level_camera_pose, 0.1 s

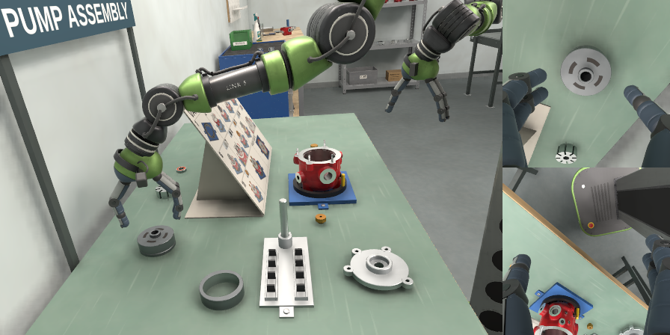R 416 317 977, 0 100 0, 71 0 -71, 126, tips 0 -75 146, 12 74 147, -12 74 147. L -243 390 661, 0 100 0, -97 0 -24, 88, tips 0 53 146, 12 -52 146, -12 -52 146. Base. Camera 1319, -4 41 91, 100 9 0
R604579494500600500571500429126t500500500i500500500m500500500 L439598415500600500403500476088t500500500i500500500m500500500 B500500500

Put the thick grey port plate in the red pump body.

Rt500501500 L439599415500600500403500476088
